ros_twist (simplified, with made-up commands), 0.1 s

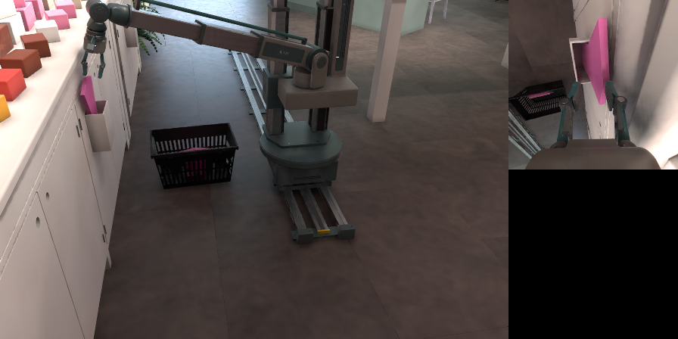R 346 -914 800, 0 -25 -97, -1 -97 25, 40. Base. Camera 1979 -591 1383, -83 14 -54, 17 99 0

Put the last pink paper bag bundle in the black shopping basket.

twist: {linear: {x: -0.005, y: 0.001, z: -0.025}, angular: {x: 0.00, y: 0.00, z: 0.00}}
gripper: {position: 0.040}
cmd_vel: {linear: {x: 0.000, y: 0.000}, angular: {z: 0.00}}
